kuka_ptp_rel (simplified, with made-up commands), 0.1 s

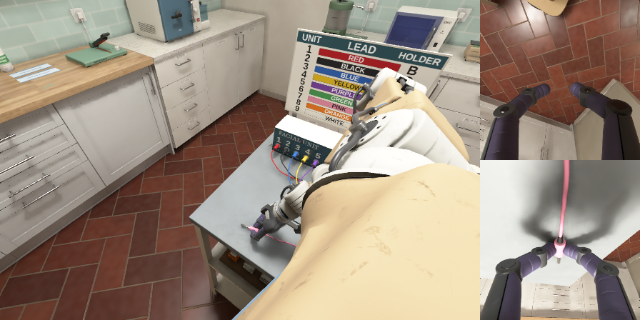R joints 35 82 -110 126 15 -37 -19, 223 -382 16, 45 10 -89, -21 98 0, 6, tips 0 -12 145, 0 11 146. L joints 114 45 -105 129 -84 9 113, 326 294 248, 8 5 -100, -51 86 0, 25, tips 0 21 146, 0 -20 147. Torso joints 596. Base. Head -55 44. Camera 62 -68 649, 41 -59 -70, -82 -57 0

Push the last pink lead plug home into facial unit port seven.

R: PTP_REL {A1 -0.09, A2 1.54, A3 0.19, A4 1.48, A5 0.27, A6 -1.09, A7 1.43}
R: GRIP(0.0)
R: SET_thumb({thumb_x 0.0, thumb_y -1.8, thumb_z 1.9})
R: SET_index({index_x 0.0, index_y 3.2, index_z 3.8})
